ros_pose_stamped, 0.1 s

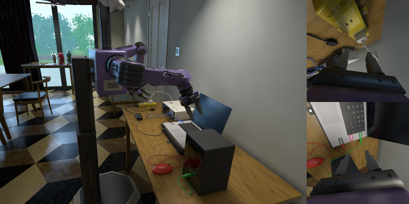R 413 -453 235, 38 -23 -90, 91 -8 40, 45. L 474 316 108, 77 -18 -61, 56 66 51, 51. Base. Camera -166 -1139 585, 41 86 -31, 91 -42 3
right_pose: {position: {x: 0.4131, y: -0.4530, z: 0.2348}, orientation: {x: 0.732, y: 0.643, z: 0.068, w: 0.215}}
right_gripper: {position: 0.0450}
left_pose: {position: {x: 0.4736, y: 0.3162, z: 0.1079}, orientation: {x: 0.399, y: 0.804, z: 0.102, w: 0.428}}
left_gripper: {position: 0.0508}
base: {forward: 0.0000, left: 0.0000, turn_left: 0.000}

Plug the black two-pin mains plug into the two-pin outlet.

right_pose: {position: {x: 0.4131, y: -0.4529, z: 0.2349}, orientation: {x: 0.732, y: 0.643, z: 0.068, w: 0.215}}
left_pose: {position: {x: 0.4691, y: 0.2936, z: 0.1142}, orientation: {x: 0.640, y: 0.649, z: 0.187, w: 0.366}}
